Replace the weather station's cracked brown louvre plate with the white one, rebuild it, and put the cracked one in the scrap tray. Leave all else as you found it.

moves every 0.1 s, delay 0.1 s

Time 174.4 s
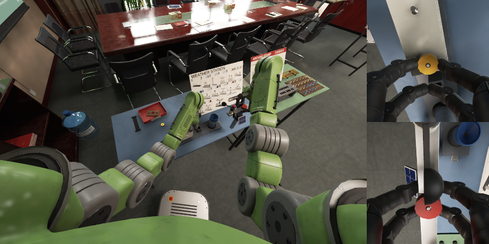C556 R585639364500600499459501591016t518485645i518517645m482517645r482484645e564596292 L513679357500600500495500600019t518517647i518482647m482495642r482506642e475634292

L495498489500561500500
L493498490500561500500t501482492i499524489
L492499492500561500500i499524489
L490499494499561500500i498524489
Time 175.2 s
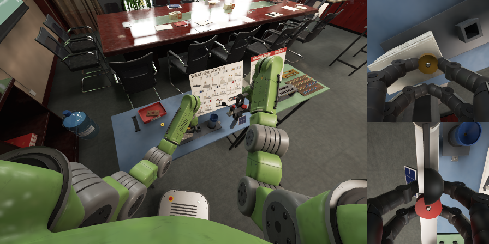C556 R584639364500600499459501591016t518485645i518517645m482517645r482484645e564596292 L508679352500600499600500497019t519517647i518482647m482495642r482506642e471634286

L493498502500540500500t500501500i500499500m500499500r500501500
L496499501500523500500t500501500
L498499499500506500500t500502499i500499499m500498499r500502499
L501499497500486500500t500502500i500498500m500498500r500502500
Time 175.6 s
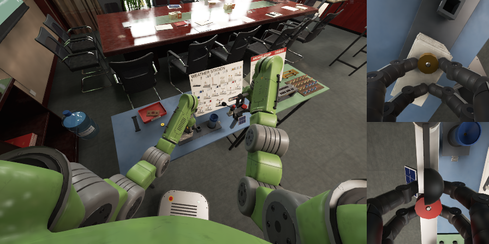C556 R585639364500600499459501591016t518485645i518517645m482517645r482484645e564596292 L505679353500600500575500434023t519520647i518480647m482493643r482508643e470632286

L503499496501470500500t500505499i500495499m500492501r500508501
L506499496501455500500t500504500i500496500m500488503r500511503
L508499497500444500500t499502500i500498500m500488503r500511503
L509499499500439500500m500491503r500508503
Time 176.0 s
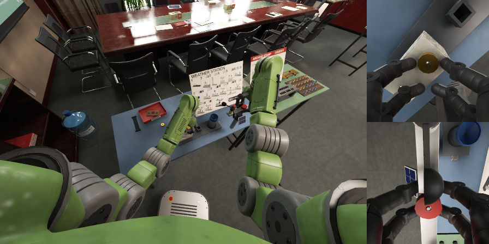C556 R585639364500600499459501591016t518485645i518517645m482517645r482484645e564596292 L506679352500600500594500467031t519524647i518476647m482487643r482514644e470633286

L509499500501438500500
L508499502501438500500m500497501r500503501
L507499504500438499500
L506499506500438499500
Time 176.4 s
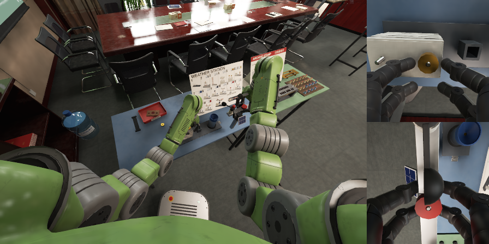C556 R584639364500600499459501591016t518485645i518517645m482517645r482484645e564596292 L510679353499600500585501552032t518524647i518476647m482478646r482522647e473634287

L504500507500439500500m500499500
L501499509500439500500
L499498509501438500500
L497498509501438500500
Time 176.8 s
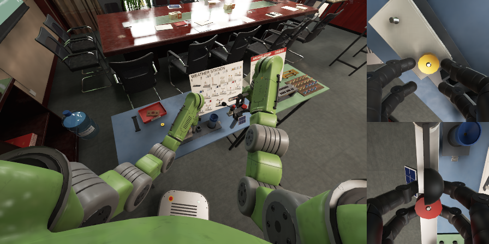C556 R584639364500600499459501591016t518485645i518517645m482517645r482484645e564596292 L513679356500600499513501599032t518524647i518476647m482477646r482523647e475634291

L495499508500438500500
L493499507500438500500
L492499505500438500500
L490499504501439500500
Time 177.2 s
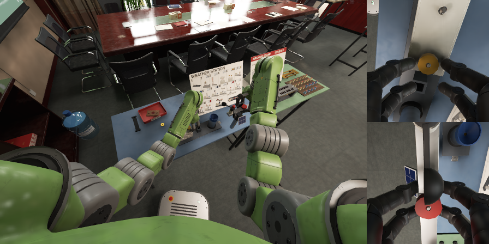C556 R584639364500600499459501591016t518485645i518517645m482517645r482484645e564596292 L511679360500600500431500572032t518524647i518476647m482477646r482523647e475633294

L489499502501439500500
Rt501538474m499448458r499551455 L489499499500438500500
L489499497500438500500
L490499495500438500500
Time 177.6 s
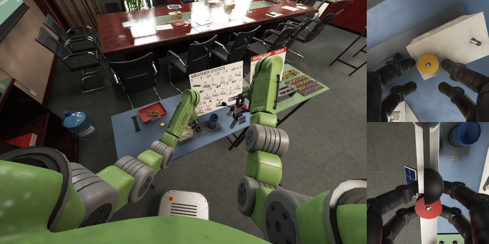C556 R584639364500600499459501591016t518485645i518517645m482517645r482484645e564596292 L507679361500600500400500491032t518524647i518476647m482477646r482523647e473634294

L490499493500438500500
L492499492500439500500
L494499490500439500500
L496499489500438500500
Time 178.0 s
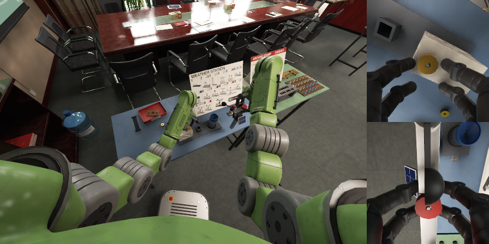C556 R585639364500600499459501591016t519485645i518517645m482517645r482484645e564596292 L504679359500600500444500417032t518524647i518476647m482477646r482523647e471637292

L498499489500440500500t500496500i500503500m500502500r500497500
L500499491500448500500t500494500i500506500m500505500r500495500
L500499493500460500500t500494500r500495500
L500499495500477500500t500494500i500506500m500505500r500495500
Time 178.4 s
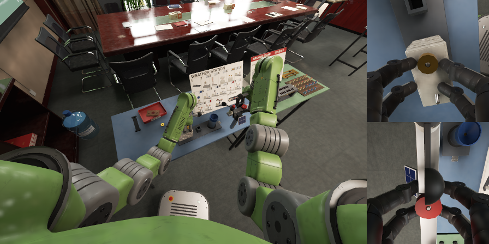C556 R585639364500600499459501591016t519485645i518517645m482517645r482484645e564596292 L503678356500600500525500403026t518521647i518478647m482478646r482521647e471639289

Lt500499499i500501499m500505500r500496500
Lt500493497i500510496m500507497r500492497
Lt500487495i500519493m500514494r500485494
L499499499500502500500t500483493i500525489m500519491r500480490
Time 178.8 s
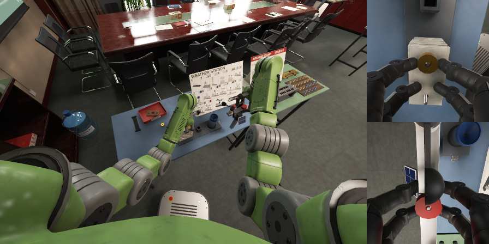C556 R585639364500600499459501591016t519485645i518517645m482517645r482484645e564596292 L504679355500600500544500410022t518518647i518480647m482485646r482515646e470639289

L498499501500515500500i500524490m500514494r500485493
L498499504500530500500t500482493i500525490m500511496
L498499506500545500500
L499499508500556499500
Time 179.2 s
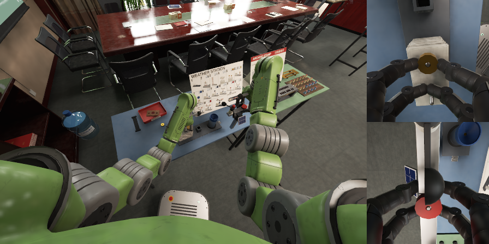C556 R585639364500600499459501591016t519485645i518517645m482517645r482484645e564596292 L503679355500600500531500405019t518517646i518482646m482494642r482505642e471639290

L501499509500561499500
L503499508500562500500
L506499506501562500500
L507499505501562500500
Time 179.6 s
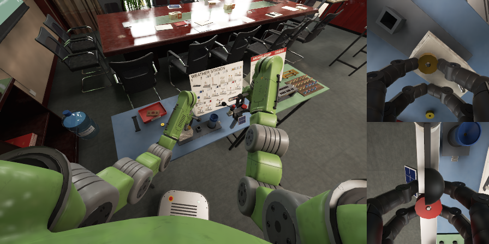C556 R585639364500600499459501591016t519485645i518517645m482517645r482484645e564596292 L504679360500600499444499417019t518517647i518482647m482494642r482506642e472636293

L508499503500561500500
L509499501500561500500
L510499499500562499500
L509499496500562499500
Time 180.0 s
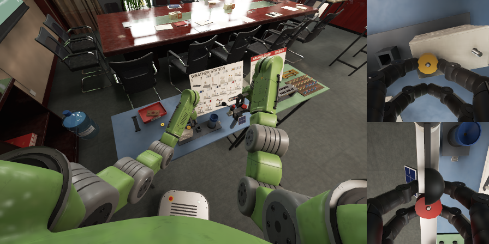C556 R585639364500600499459501591016t519485645i518517645m482517645r482484645e564596292 L507679362499600500402499481019t518517647i518482647m482494642r482506642e474634294

L508499494500562500500
L507499492500561500500
L506499490500561500500
L504499489500562500500t500483493i500523490m500509496r500490496
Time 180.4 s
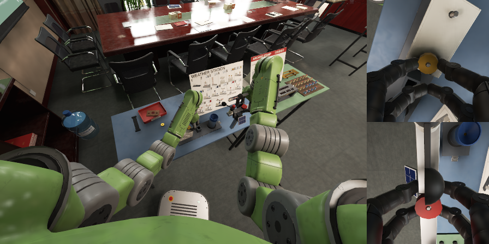C556 R584639364500600499459501591016t519485645i518517645m482517645r482484645e564596292 L511679360500600500431500573019t518517647i518482647m482494642r482506642e475633293

L501499489500562500500
L499499488500561500500
Rt499538475 L497499489500561500500t500484493i500522491m500508496r500491495
L495499489500562500500i500521491m500507496r500492496
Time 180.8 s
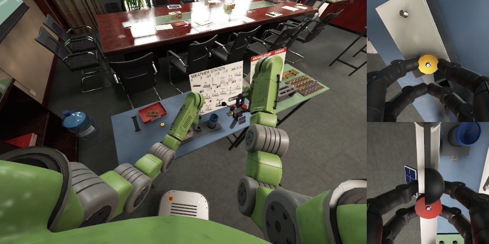C556 R584639364500600499459501591016t519485645i518517645m482517645r482484645e564596292 L513679356500600500514500599019t518517647i518482647m482494643r482506643e475633290

L493499490499562500500t500485494i500520492m500506497r500493497
L491499492499562500500
L490499494500562500500t500484493i500522491m500508496r500492496
L489499496500562500500
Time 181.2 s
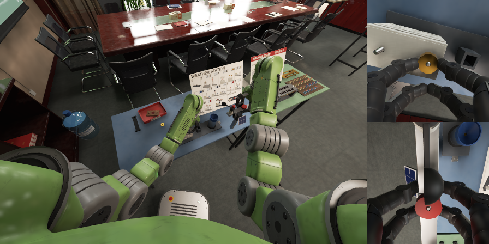C556 R585639364500600499459501591016t518485645i518517645m482517645r482484645e564596292 L510679353500600500586500551019t518517647i518482647m482494643r482506643e473632287

L489499499500561500500
L489499501500560500500t500488496i500517494m500506498r500494497
L491499502500552500500t500496499i500506498m500502499r500498499
L493499502500540500500t500501500i500499500m500499500r500501500
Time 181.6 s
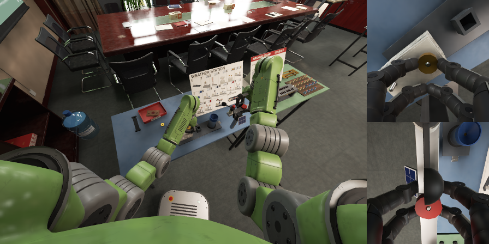C556 R585639364500600499459501591016t518485645i518517645m482517645r482484645e564596292 L506679352500600500594500466019t519517647i518482647m482494643r482506643e470631285

L496499501500523500500t500501500i500499500m500499500r500501500
L498499500500506500500t500502500i500499500m500498500r500502500
L501499498500487500500t500502500i500498500m500498500r500502500
L503499496500470500500t500505499i500495499m500492501r500508501
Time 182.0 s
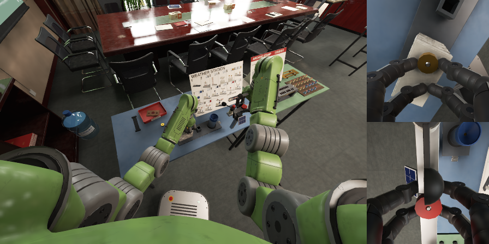C556 R585639364500600499459501591016t518485645i518517645m482517645r482484645e564596292 L505679353500600500575500434024t519520647i518480647m482492643r482507643e469629285

L506499495500454500500t500505499i500496499m500489502r500512502
L508499496500444500500t500502500i500498500m500489503r500512503
L509500498500439500500m500492502r500509502
L509499501501438500500
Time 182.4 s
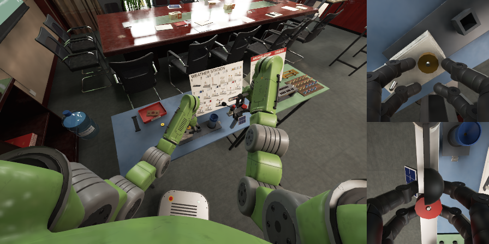C556 R585639364500600499459501591016t518485645i518517645m482517645r482484645e564596292 L507679352500600500599500488032t519525647i518476646m482482645r482518645e471631286

L508499503501438500500m500497501r500503501
L507499504500438500500
L506499506500439500500
L504499508500439500500
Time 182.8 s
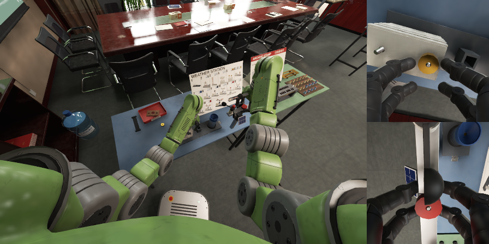C556 R584639364500600499459501591016t518485645i518517645m482517645r482484645e564596292 L511679354500600500571500570032t519524647i518476647m482477646r482523647e473632288

L501499508501438500500
L499499508501438500500
L497499508501438500500
L495499508500438499500
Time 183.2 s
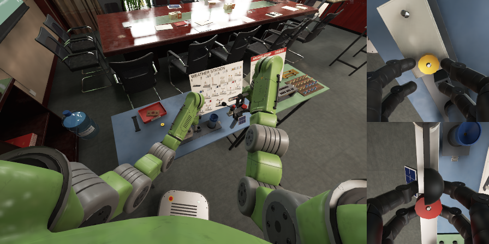C556 R584639364500600499459501591016t518485645i518517645m482517645r482484645e563596292 L512679357499600500490500600032t519524647i518476647m482477647r482523647e475632291

L493499507500439499500
L492499506500439500500
L490499504501438500500
L489499502501438500500
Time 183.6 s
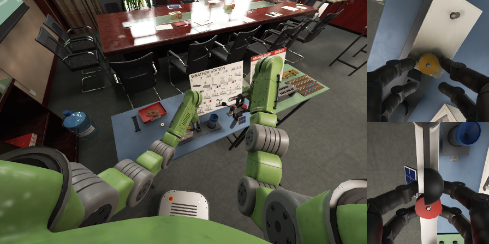C556 R585639364500600499459501591016t518485645i518517645m482517645r482484645e564596292 L510679361500600500416500555031t519524647i518476647m482477647r482523647e475633294

L489499499500438500500
L489499497500438500500
L490498496500438500500
L491499493500439500500
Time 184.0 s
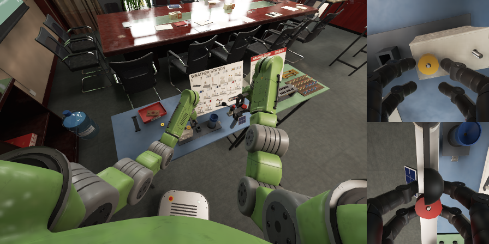C556 R585639364500600499459501591016t518485645i518517645m482517645r482484645e564596292 L506679361500600500405500469031t519524647i518476647m482477647r482523647e473634294

L492499491500439500500
L493500490500438500500
L496500489500438500500
L498499490500440500500t500496500i500504500m500503500r500497500
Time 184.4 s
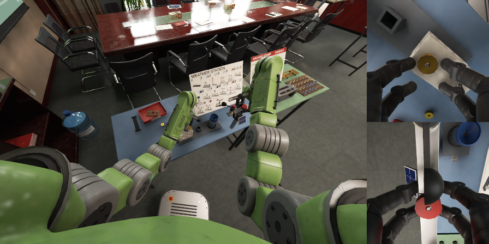C556 R585639364500600499459501591016t518485645i518517645m482517645r482484645e564596292 L503679358500600500465500406031t519524647i518476647m482477647r482523647e471637291

L500499491500449500500t500494500i500506500m500505500r500495500
L501499493500460500500t500494500r500495500
L500499495500477500500t500495500i500506500m500505500r500495500
L499499497t500496498i500506498m500504499r500496499
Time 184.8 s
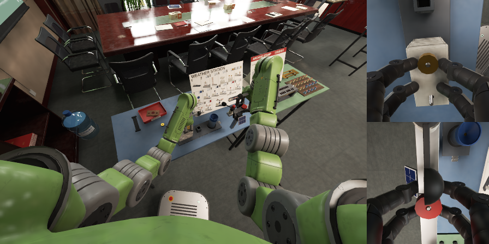C556 R585639364500600499459501591016t518485645i518517645m482517645r482484645e564596292 L504679355500600500538500407024t519519647i518480647m482481647r482519647e470639289

L499499498500499500500t500490496i500514495m500511496r500488496
Lt500484493i500523490m500518492r500481492
L499499499500502500500t500483493i500525489m500518491r500482491
L498499501500515500500t500482493i500526489m500513494r500488494
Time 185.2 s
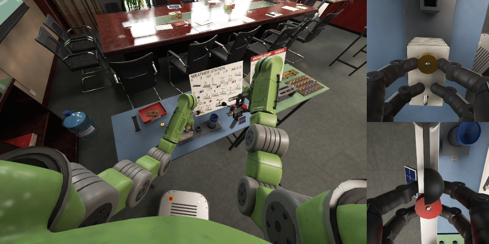C556 R584639364500600499459501591016t518485645i518517645m482517645r482484645e564596292 L504679355500600500544500410021t519518647i518481647m482492643r482508643e470639288

L497499504500530499500
L498499506500545499500
L499499508500556500500
L501499509500561500500
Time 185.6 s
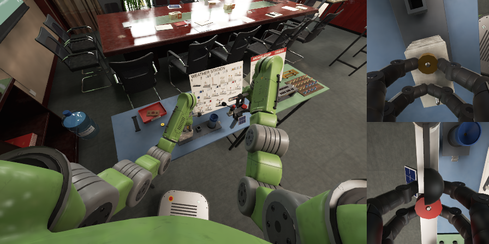C556 R585639364500600499459501591016t518485645i518517645m482517645r482484645e564596292 L503679357500600500507500400019t519517647i518482647m482494642r482506642e470638290

L503499508500562500500
L505499507501562500500
L507499505501562499500
L508499503500562499500
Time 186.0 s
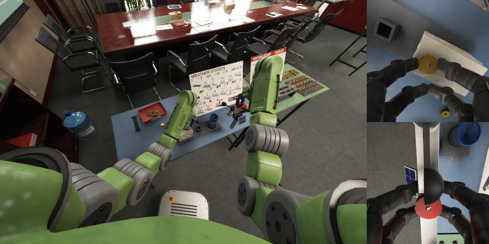C556 R585639364500600499459501591016t518485645i518517645m482517645r482484645e564596292 L505679360500600500427500432019t519517647i518482647m482494642r482506642e472635293

L509499501500562500500
L509499499500562500500
L509499496500562500500
L508499494500561500500
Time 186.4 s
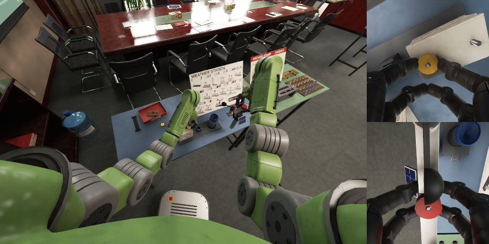C556 R585639364500600499459501591016t518485645i518517645m482517645r482484645e564596292 L509679362500600500401500515019t519517647i518482647m482494642r482506642e474633294

L507498493500561499500
L506498491500562499500
L504499489500562499500
L502499488500562500500
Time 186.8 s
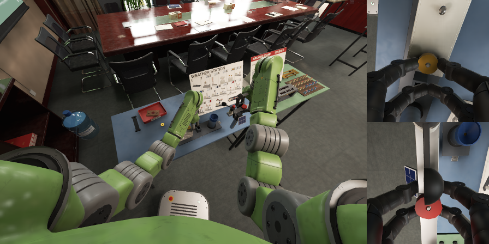C556 R584639364500600499459501591016t518485645i518517645m482517645r482484645e564596292 L512679360500600499440500580019t519517647i518482647m482494642r482506642e475632293

L500499488500562500500
L497499489500562500500
L495499489500562500500
L493499490500562500500
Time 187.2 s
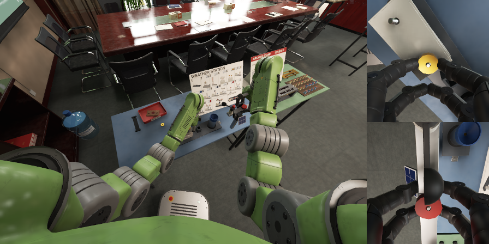C556 R585639364500600499459501591016t518485645i518517645m482517645r482484645e564596292 L512679355500600500536500593019t519518647i518482647m482494642r482506642e474632289

L491499492500562500500
L490499494500562500500
L489498496500561500500
L489498499500561500500
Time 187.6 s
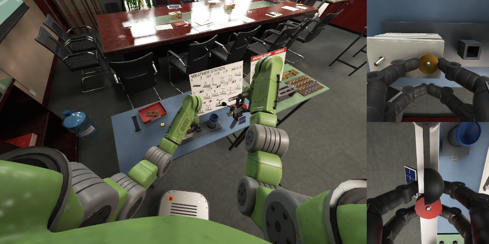C556 R585639364500600499459501591016t518485645i518517645m482517645r482484645e564596292 L509679352500600500595500530019t519517647i518482647m482494642r482506642e472631286

L489499501500560500500t499486495i500519493m500508497r500492497
L491499501500552500500t500495498i500507498m500503499r500497499
L493499502500541500500t500501500i500499500m500499500r500501500
L496499501500523500500t500501500
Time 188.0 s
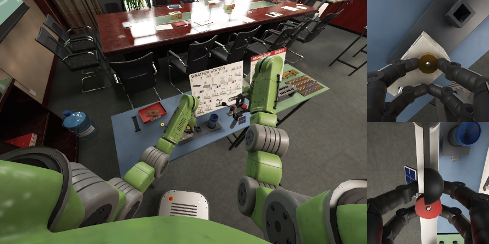C556 R585639364500600499459501591016t518485645i518517645m482517645r482484645e564596292 L505679353500600500587500450020t519518647i518482647m482494642r482506643e469629285

L498499499500506500500t500502500i500499500m500498500r500502500
L501499498500487500500t500502500i500498500m500498500r500502500
L503499496500470500500t500505500i500495500m500492501r500508501
L506499496500454500500i500494499m500489502r500511502
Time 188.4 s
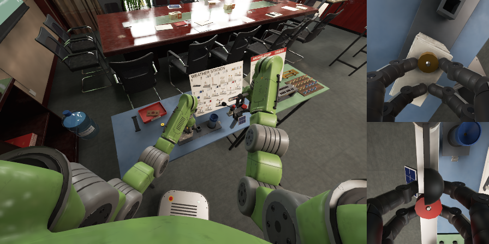C556 R585639364500600499459501591016t518485645i518517645m482517645r482484645e564596292 L505679353500600500579500439025t519520647i518480647m482492643r482508643e469628285

L508499496500444500500t500502499i500498499m500489503r500511503
L509499499500439500500m500492503r500508503
L509499500500438500500i500501500m500494502r500505502
L509499503500438500500r500503501
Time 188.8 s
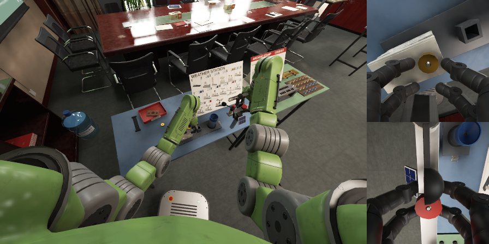C556 R585639364500600499459501591016t518485645i518517645m482517645r482484645e564596292 L508679352500600500600500510032t519524646i518476646m482480645r482520646e471630286

L507499504500438500500
L505499506500438500500t499500500
L504500507500438500500r500501500
L502499508501439500500
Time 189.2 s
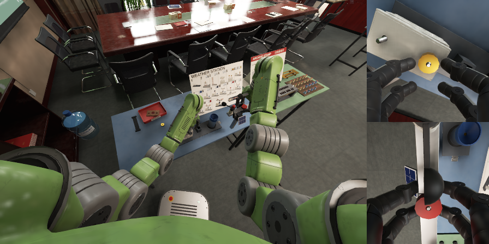C556 R584639364500600499459501591016t518485645i518517645m482517645r482484645e564596292 L512679354500600500554500584031t519524646i518476646m482477646r482522646e473631289

L499499509501439500500
L497499509500438500500
L495499508500438500500
L493499507500438500500
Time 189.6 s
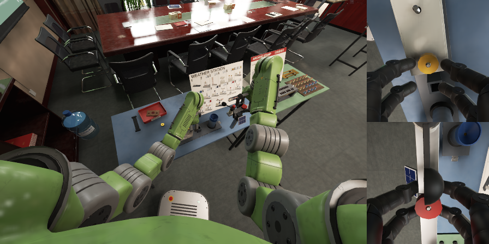C556 R584639364500600499459501591016t518485645i518517645m482517645r482484645e564596292 L512679358500600500469500595031t518524646i518476646m482477646r482523647e475632292

L492499505500438500500
L491499503500439500500
L489499502501439500500
L488498500501438500500
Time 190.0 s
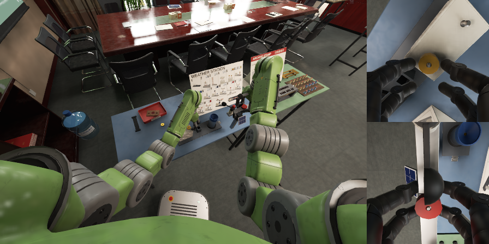C556 R584639364500600499459501591016t518485645i518517645m482517645r482484645e564596292 L510679361500600499406500535031t518524646i518476646m482477646r482523647e474632294

L489499497500438500500
L490499495500438500500
L491499494500439500500
L492499491500439500500
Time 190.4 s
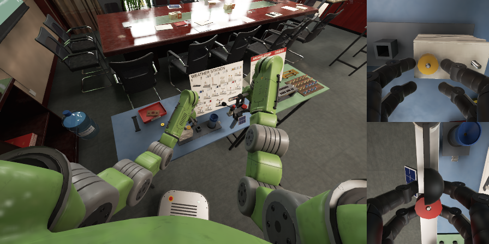C556 R585639364500600499459501591016t518485645i518517645m482517645r482484645e564596292 L506679361500600500414500449031t518524646i518476646m482477646r482523647e472635293

L493499490500438500500
L496499489500438500500
L498500489500440500500t500498500i500502500m500502500r500497500
L500500490500449500500t500496500i500504500m500504500r500495500
